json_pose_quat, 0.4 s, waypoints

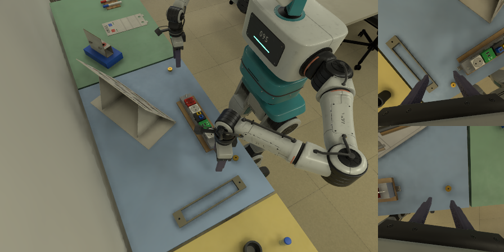R 346 -358 90, 0 0 -100, -19 -98 -1, 59. L 419 242 127, 0 -1 -100, -39 -92 1, 79. Base. Camera 675 532 947, -22 -48 -85, -91 40 1
{"right": {"position": [0.346, -0.358, 0.090], "rotation": [0.002, -0.995, 0.097, -0.002], "gripper": 0.059}, "left": {"position": [0.419, 0.242, 0.127], "rotation": [0.003, 0.980, -0.197, -0.001], "gripper": 0.079}, "base": [0.000, 0.000, 0.000]}

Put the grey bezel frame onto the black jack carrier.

{"left": {"position": [0.472, 0.322, 0.091], "rotation": [-0.001, 1.000, -0.021, 0.000], "gripper": 0.081}}
